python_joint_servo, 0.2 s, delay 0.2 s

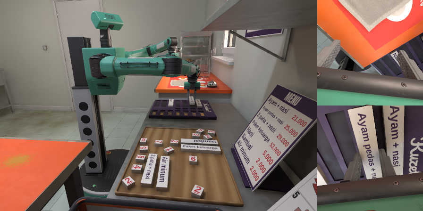R joints 91 17 -99 82 92 -82 -18, 638 -29 63, 0 -1 -100, 99 -13 0, 33. L joints 102 52 -84 112 -77 102 -84, 520 243 254, 0 -1 -100, 56 -83 0, 110. Torso joints 566. Base. Camera 376 -1246 424, 2 95 -32, 100 -2 -2
right.servo_j([1.588, 0.304, -1.732, 1.433, 1.604, -1.423, -0.316])
right.gripper.move(0.033)
left.servo_j([1.783, 0.901, -1.459, 1.947, -1.339, 1.774, -1.469])
left.gripper.move(0.110)
torso.move(0.566)
base.move(0.000, 0.000, 0.000)

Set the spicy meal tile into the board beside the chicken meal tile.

right.servo_j([1.583, 0.297, -1.732, 1.424, 1.600, -1.419, -0.317])
right.gripper.move(0.023)
